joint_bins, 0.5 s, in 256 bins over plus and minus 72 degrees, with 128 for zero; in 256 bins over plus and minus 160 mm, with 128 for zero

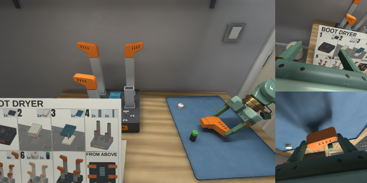R joints 46 69 -29 80 140 -107 -48, 486 -436 71, 8 56 -82, -99 13 -2, 87. L joints 107 113 -76 135 109 -56 -155, 427 409 289, 82 -23 -53, -27 -96 0, 106. Torso joints 260. Base. Head -10 34. Camera 186 -16 493, 81 -15 -56, -18 -98 0

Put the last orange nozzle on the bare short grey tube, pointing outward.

145 123 133 162 105 132 132 178 128 128 128 128 128 128 128 246 128 128 128 128 128 128
